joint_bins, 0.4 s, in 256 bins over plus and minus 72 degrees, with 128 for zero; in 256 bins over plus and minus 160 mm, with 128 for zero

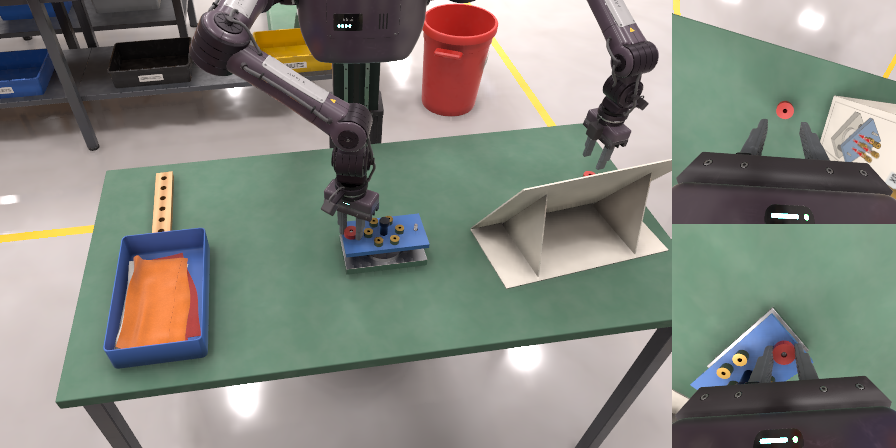R joints 93 14 -120 91 -61 2 16, 451 -38 948, 0 0 -100, -48 -88 0, 29. L joints 81 111 -114 95 -58 1 -1, 206 606 935, 0 0 -100, 96 28 0, 46. Torso joints 864. Base. Camera 1329 -88 1872, -70 1 -72, 3 100 -1

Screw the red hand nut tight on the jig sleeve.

126 129 131 127 125 126 153 0 128 128 128 128 128 128 128 106 128 128 128 128
